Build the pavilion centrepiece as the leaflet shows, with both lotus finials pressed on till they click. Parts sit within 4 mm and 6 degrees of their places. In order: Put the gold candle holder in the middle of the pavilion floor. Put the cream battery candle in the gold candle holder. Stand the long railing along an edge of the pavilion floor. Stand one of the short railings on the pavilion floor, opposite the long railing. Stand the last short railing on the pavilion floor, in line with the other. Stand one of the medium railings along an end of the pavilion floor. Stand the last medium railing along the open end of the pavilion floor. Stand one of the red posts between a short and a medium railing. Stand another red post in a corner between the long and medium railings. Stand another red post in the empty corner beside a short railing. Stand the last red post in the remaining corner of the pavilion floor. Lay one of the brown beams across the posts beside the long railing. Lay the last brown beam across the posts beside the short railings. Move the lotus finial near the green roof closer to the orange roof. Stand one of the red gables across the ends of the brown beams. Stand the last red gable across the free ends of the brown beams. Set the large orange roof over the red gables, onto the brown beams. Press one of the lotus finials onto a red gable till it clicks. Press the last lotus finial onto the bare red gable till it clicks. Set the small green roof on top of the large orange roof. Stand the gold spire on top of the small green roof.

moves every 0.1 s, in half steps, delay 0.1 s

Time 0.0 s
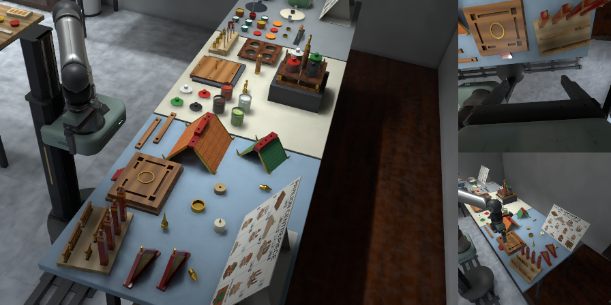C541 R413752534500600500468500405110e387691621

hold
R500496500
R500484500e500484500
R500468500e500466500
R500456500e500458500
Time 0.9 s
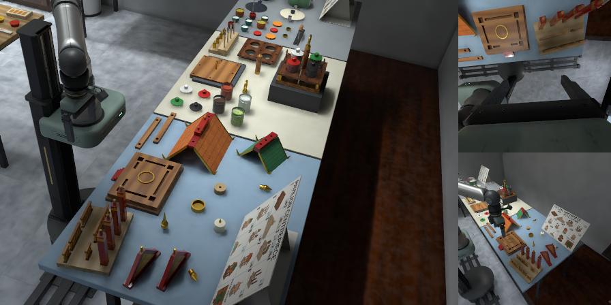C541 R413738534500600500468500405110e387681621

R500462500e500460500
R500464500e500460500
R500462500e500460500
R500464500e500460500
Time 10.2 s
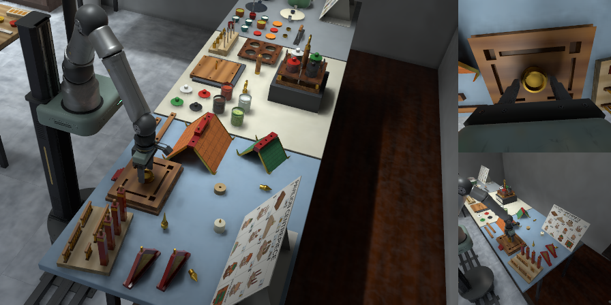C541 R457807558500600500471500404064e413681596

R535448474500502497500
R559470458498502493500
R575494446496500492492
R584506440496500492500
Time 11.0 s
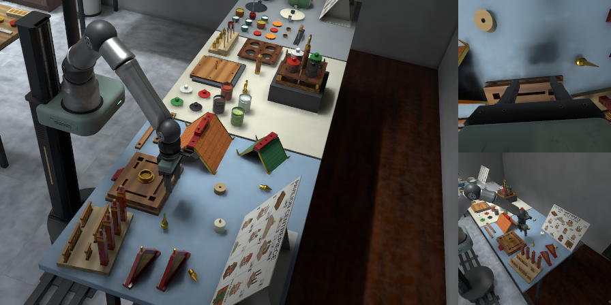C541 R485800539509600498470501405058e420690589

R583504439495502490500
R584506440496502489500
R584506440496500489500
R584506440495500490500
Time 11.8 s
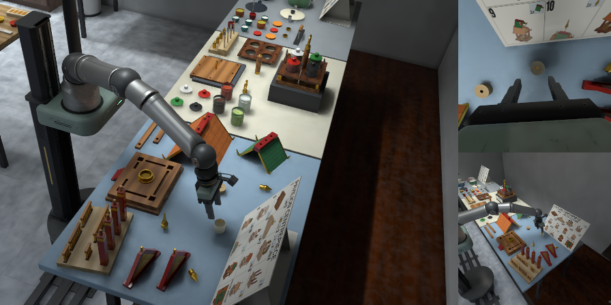C541 R521802513523597493468501405056e440724577

R519528487
R504516495
hold
hold
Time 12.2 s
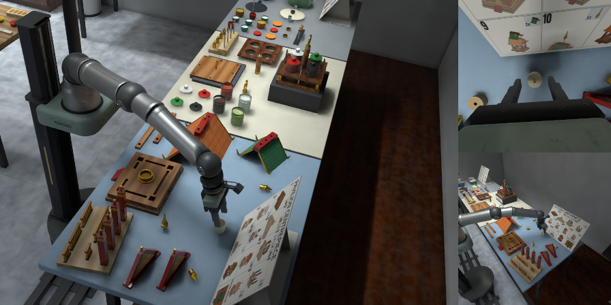C541 R525807510524597492468500405056e445737576

hold
R500520500
R500538500
R499542502
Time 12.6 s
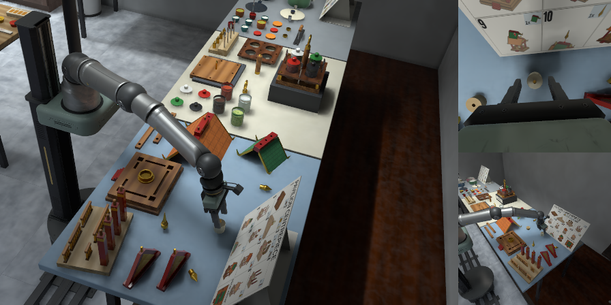C541 R525810511524597492468500405056e445737576

R499532502
R500520500
R500510500
R500504500
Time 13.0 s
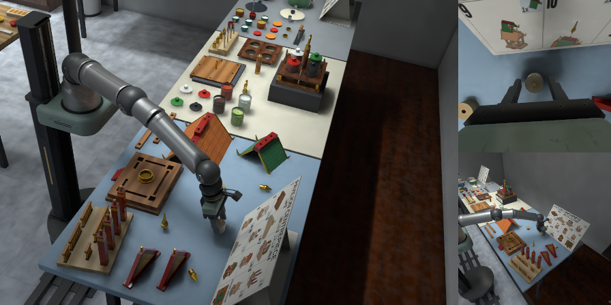C541 R525816511524597492468500405056e445740575

hold
hold
R500500500500500500460
R500500500500500500460
R500500500500500500460
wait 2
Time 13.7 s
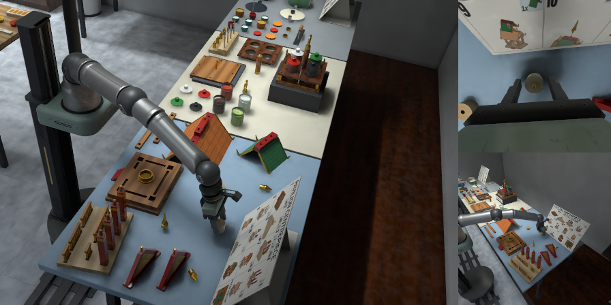C541 R525816511524597492468500405056e445740575

hold
R500500500500500500490
R500500500500500500490
R500500500500500500490
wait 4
R499478502
R493458505500498500500
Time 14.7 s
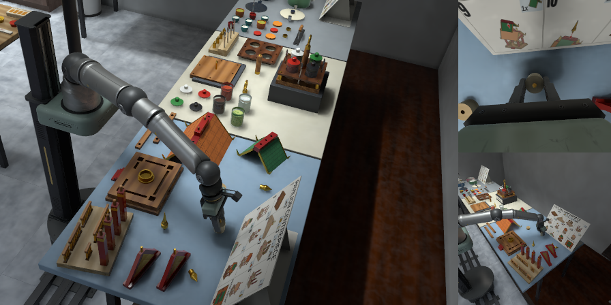C541 R525816511524597492468500405036e445740575

R472454518500488500500
R448468537500476500500
R432474550501470498500e429392495
R427480556503466500500e426410495
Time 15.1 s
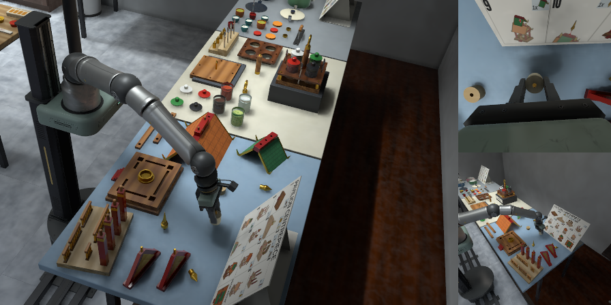C541 R519808515525597493477499403036e439724575

R425484554502464501500e428424499
R424484556502464501500
R424484556502464501500
R424486556502464501500
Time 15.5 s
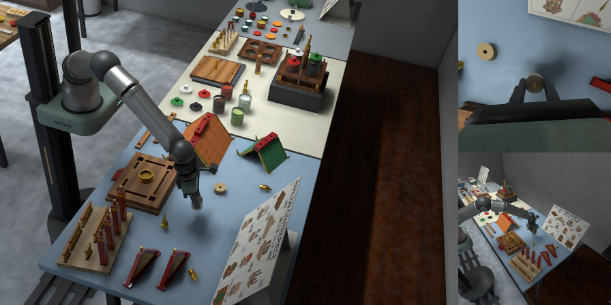C541 R502804527526596500503500400036e423706575

R424486556502464501500
R422484555502464501500
R422484555502464501500
R422484555500466500500
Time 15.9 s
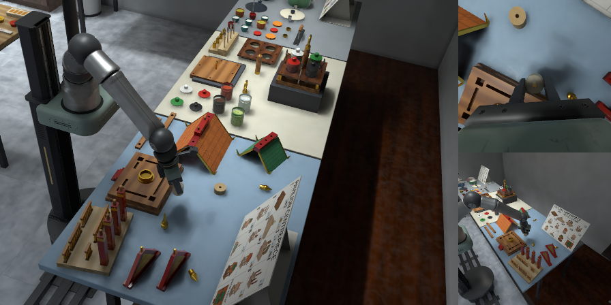C541 R485801539525597507530500405036e408695578

R425484554501466498500
R424484553503464500500
R425488552502464501500
R429492550502468501500
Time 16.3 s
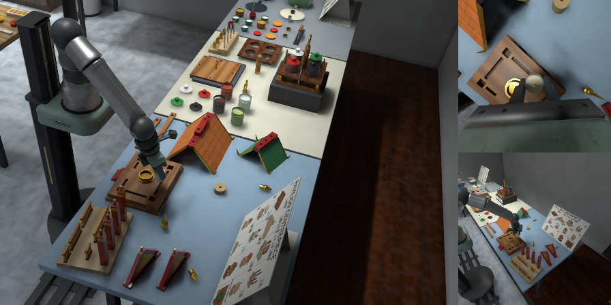C541 R468797551522597514554499416036e395686583

R451506537502478501500
R476522516502488501500
R493520505
R499508502
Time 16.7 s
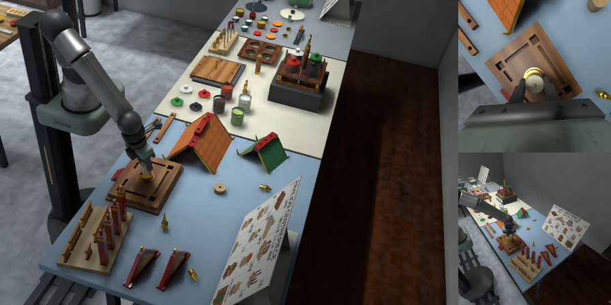C541 R457798559519597518568500427036e388683585

hold
hold
R498508499
R498514499
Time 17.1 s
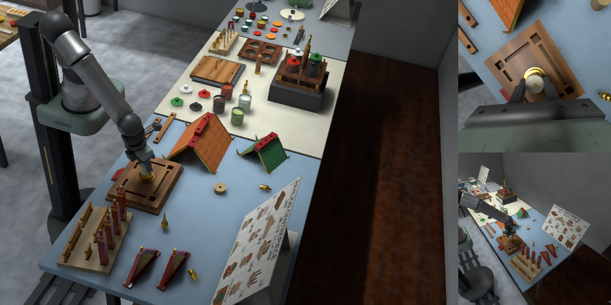C541 R457799559519597518568500427036e388683585

R500518497
R500518500498500499500
R500520500
R500522500
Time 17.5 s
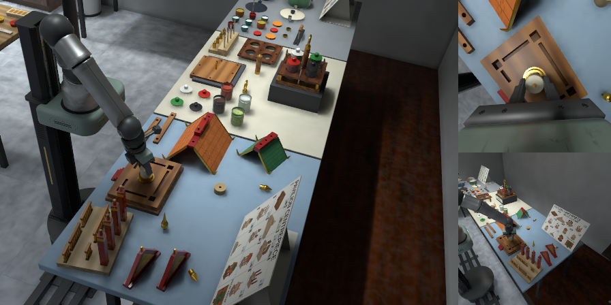C541 R457803558519597518568500427036e389685583

R501514498
R500504500
hold
hold
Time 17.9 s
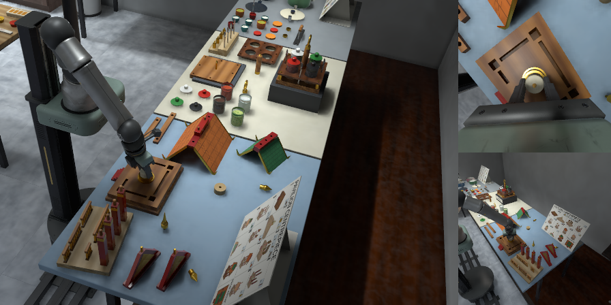C541 R457806558519597517568500427036e390686581

R500500500500500500516
hold
hold
hold
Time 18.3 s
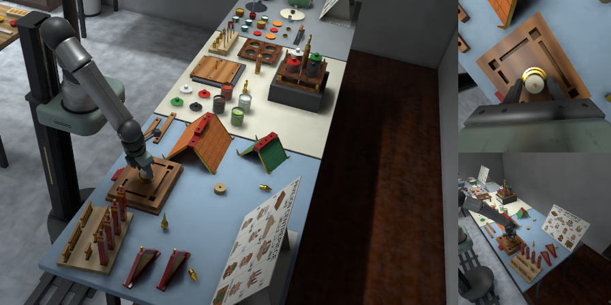C541 R457806558519597517568500427052e390686581

R500488500
R500466500
R497446495499498502500
R492434488496496505500
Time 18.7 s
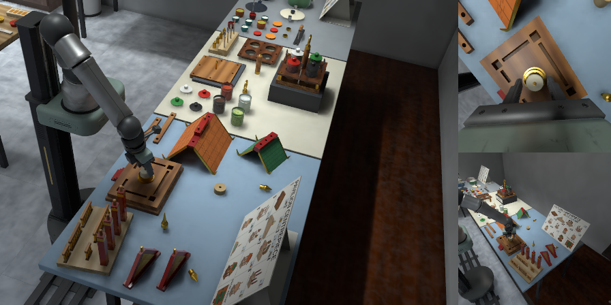C541 R457801558519597517568499427052e389685583

R485442477491490508500
R474462462481484513500
R468480452479482516472
R468486452477480517500
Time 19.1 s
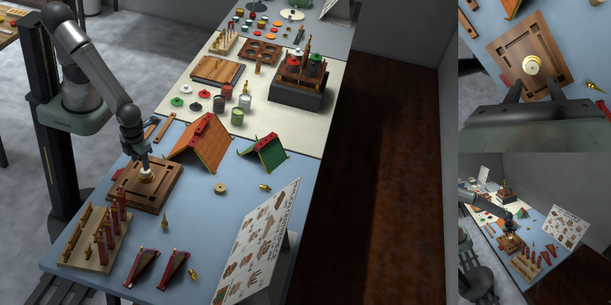C541 R452790552511599508574498433052e388679591

R469484450477480517500e508492512
R469484450476480516500e505494512
R467484449476480516500
R469484450476480519500
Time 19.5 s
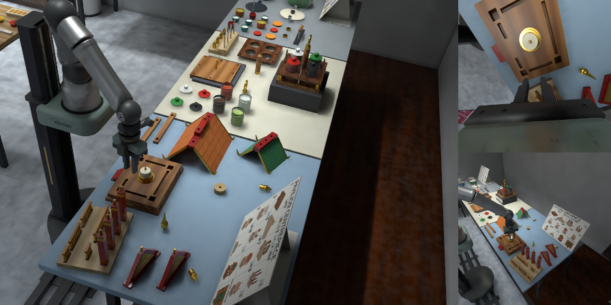C541 R445787541498600492584497446024e390677594

R469484450475480518500
R469484450474480515500
R469482450476480513500
R472482450474480512500
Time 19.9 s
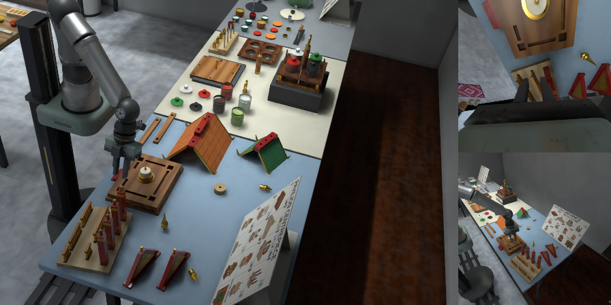C541 R439783530489595472592499460024e392675597

R472484450473482511500
R472486450471480510500
R475508452475482508500
R478538461479486506500
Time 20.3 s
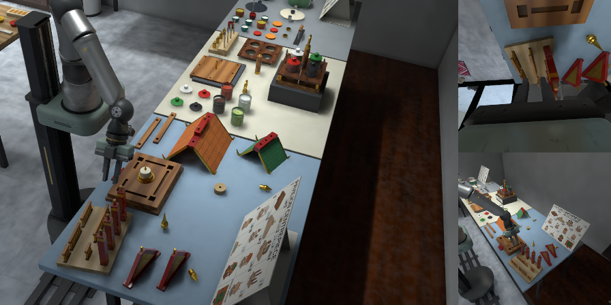C541 R433780518488587452597499475024e393674600

R485564469483488504500e521522466
R488578477485490503500e525530455
R490574484489492501500
R498554493494496500500
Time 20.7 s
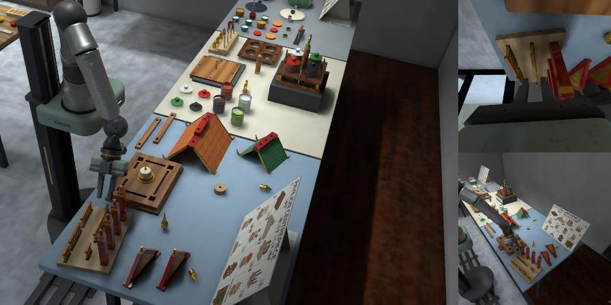C541 R429795512490580441599500483024e397678594

R498530499
R500514500
hold
hold
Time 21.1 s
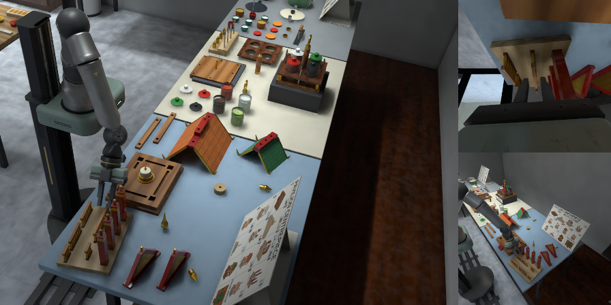C541 R429801511491579439599500484024e400682589

hold
R500514500
R500528500
R500530500
R500524500
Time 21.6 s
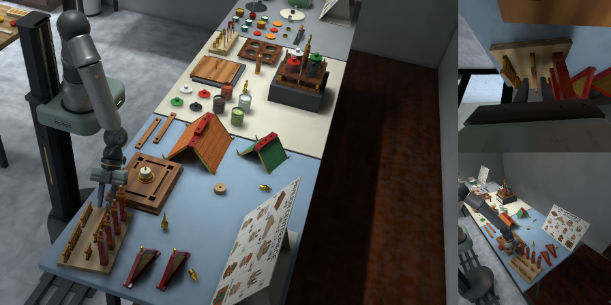C541 R429804511490579439599500484024e401684587

R502516501
R500508500
R500502500
hold
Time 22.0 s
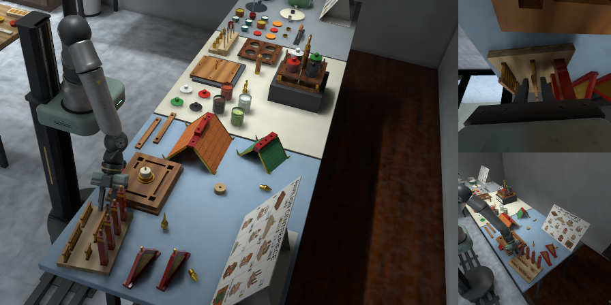C541 R429807511490579439599500484024e402686585

R500500500500500500476
R500500500
hold
hold
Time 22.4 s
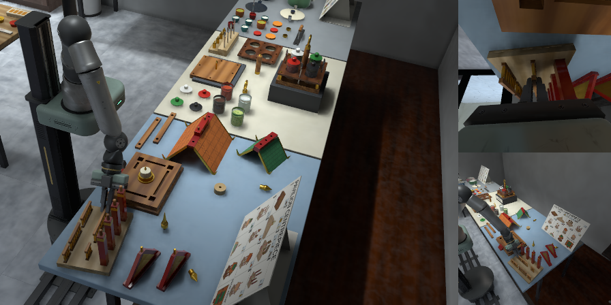C541 R429807511490579439599500484007e402686585

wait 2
R502478501
R502454501
R503428505
R508410509
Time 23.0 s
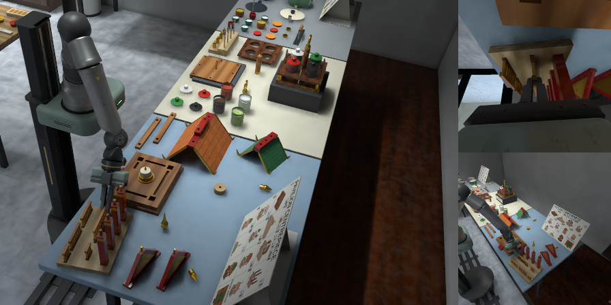C541 R429802512491579439599500484007e401683588

R512402513e474456562
R514400514500502500500
R515400516
R516400519
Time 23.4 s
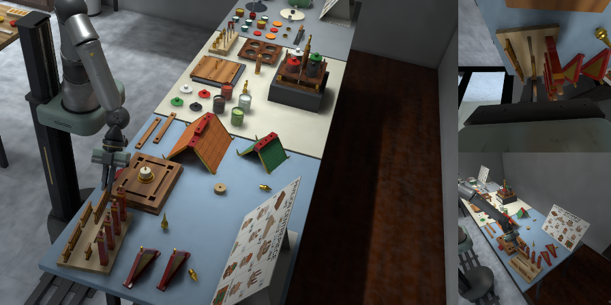C541 R432782514490579439599499483007e396673601

R516402519500502500500
R520408522
R539438544502504501500
R556470563500506503500
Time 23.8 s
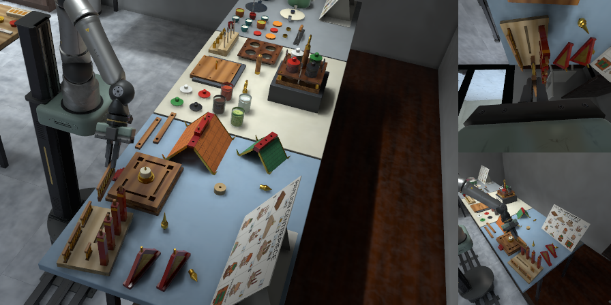C541 R436760519490579439598499483007e393667615

R567490572499506502500
R567498575500506500500
R567506575500506500500
R566520574500506500500
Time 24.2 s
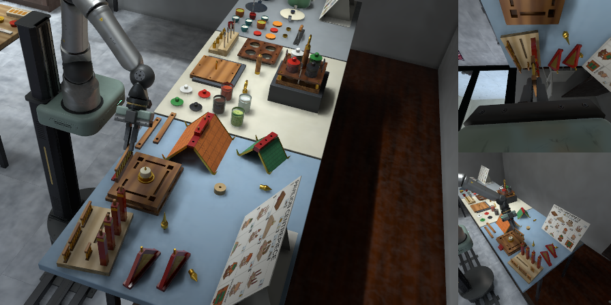C541 R449756534487579440598500478007e396666620

R559542566500506500500e531512476
R552562557
R545576549502504501500
R542580549
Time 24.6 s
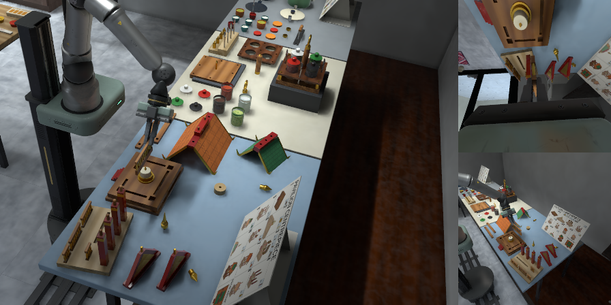C541 R462765549484579440597500474007e403668616

R541582545500504500500
R536586541
R530586533501502498500
R521580525501502498500
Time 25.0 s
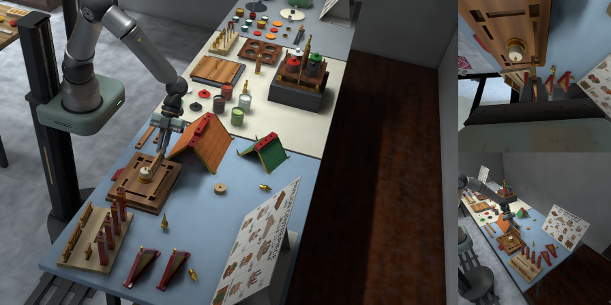C541 R471783559482579441596501472007e416675608

R511562515e537534471
R505540507
R502520501
hold
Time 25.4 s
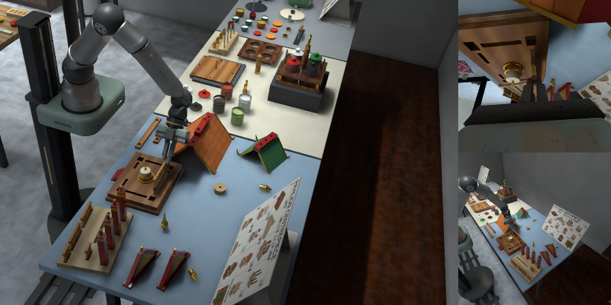C541 R474797563482579441596500471007e425682603

hold
hold
R500502500503500500500
R498506499507500498500
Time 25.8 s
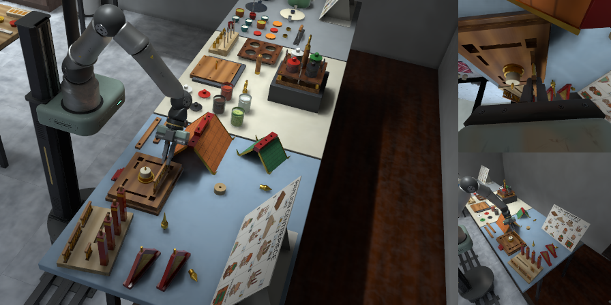C541 R474798563482579442596500471007e425683602

R498510499
R500512500
R500510500
hold
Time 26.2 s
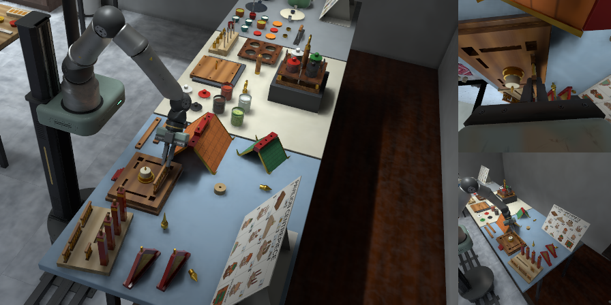C541 R474800563483581444596500471007e425683601

R500506500496500502500
R502510501492500504500
R502514501
R499514502
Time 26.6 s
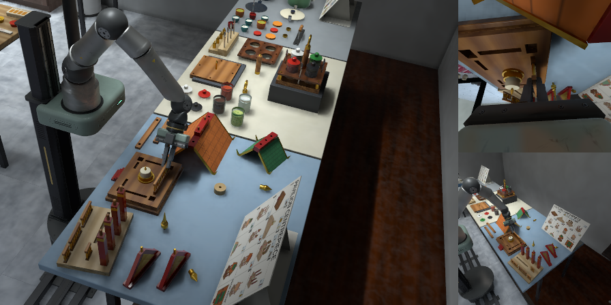C541 R474802563482579441596501471007e427685601

R498510499
R500504500
hold
hold
R500502500500500500515
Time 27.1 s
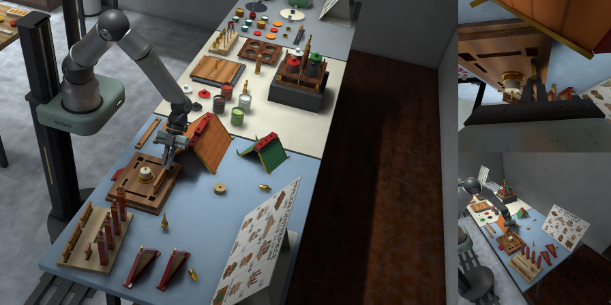C541 R474803563482579441596500471007e428686601

hold
hold
hold
R500486500
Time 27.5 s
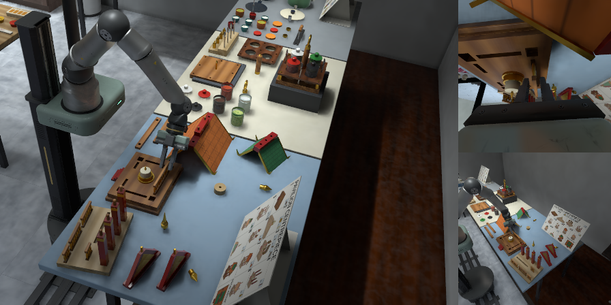C541 R474803563482579441596501471022e429686601

R500462500
R493442489501504498500
R481434470505514497500
R469440453511522493500
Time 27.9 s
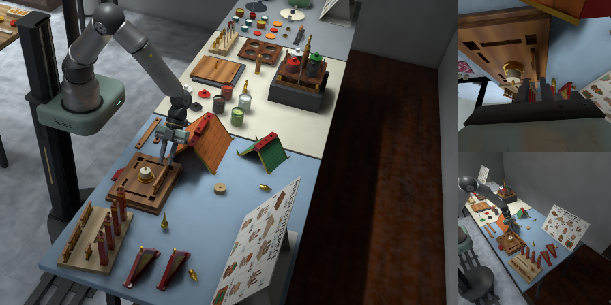C541 R473794561481579442595500468022e424682603

R461452441513528490500
R458462433515532489528e453494478
R456464431515532489500e455498473
R456464431515532489500
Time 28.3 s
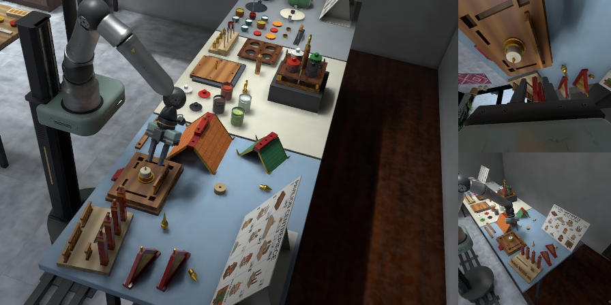C541 R464784548476586456586498448047e414678602

R459462434515532489500
R458464433515532489500
R458464433515532489500
R458464433515532489500
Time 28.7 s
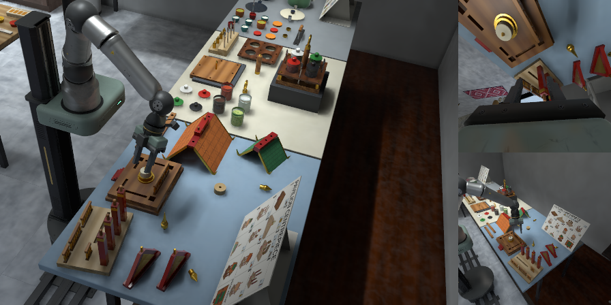C541 R455776533474593472570498429050e406678596

R460464432513532488500
R460472432512532486500
R460484430507532485500
R460496430506532484500
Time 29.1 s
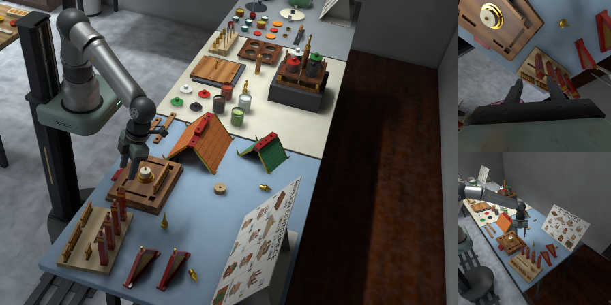C541 R446769518479597488551500414050e400682589

R462500431504532483500e471532457
R463502429504532483500
R463502429506532481500
R461500428504532483500
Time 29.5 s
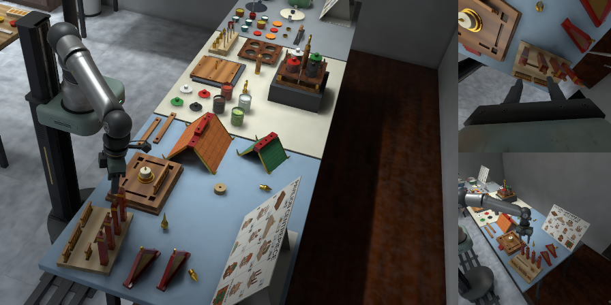C541 R438769502490599496528499404050e395689579

R460500430504532483500
R464514431504532483500
R466538432501530483500
R469564440500526484500
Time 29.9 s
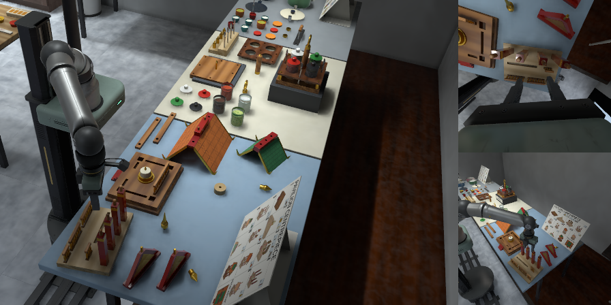C541 R430771487503600500503500400050e391700570

R476586454499522489500
R481596460498518490500
R484594466498514490500
R487580476500510494500
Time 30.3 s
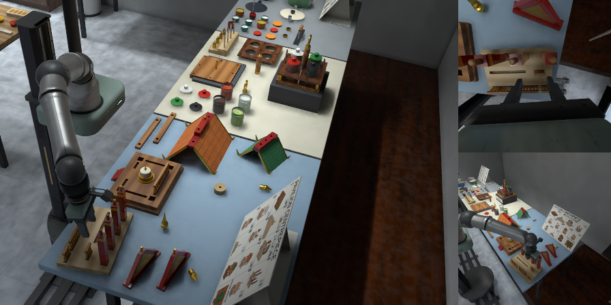C541 R425790476512599499488500401050e388712561

R493558489
R500534497498502499500
hold
hold
